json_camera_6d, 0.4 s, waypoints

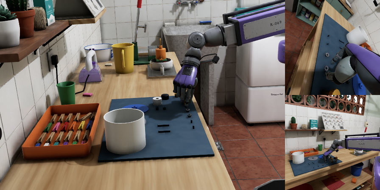R 171 26 1351, 0 92 40, -41 37 -84, 10, tips 15 27 122, 15 68 123, 6 36 87, -9 31 78, -18 33 70. Base. Camera 513, -6 -95 -32
{"arm": {"position": [0.171, 0.026, 1.351], "rotation": [0.914, 0.163, -0.372, -0.407, 0.368, -0.836], "gripper": 0.010, "thumb": [0.015, 0.027, 0.122], "index": [0.015, 0.068, 0.123], "middle": [0.006, 0.036, 0.087], "ring": [-0.009, 0.031, 0.078], "little": [-0.018, 0.033, 0.070]}, "base": [0.000, 0.000, 0.000]}

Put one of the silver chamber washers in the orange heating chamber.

{"arm": {"position": [0.173, 0.050, 1.361], "rotation": [0.913, 0.164, -0.374, -0.409, 0.364, -0.837], "gripper": 0.010, "thumb": [0.015, 0.027, 0.122], "index": [0.015, 0.068, 0.123], "middle": [0.006, 0.036, 0.087], "ring": [-0.008, 0.032, 0.078], "little": [-0.018, 0.033, 0.070]}, "base": [0.000, 0.000, 0.000]}
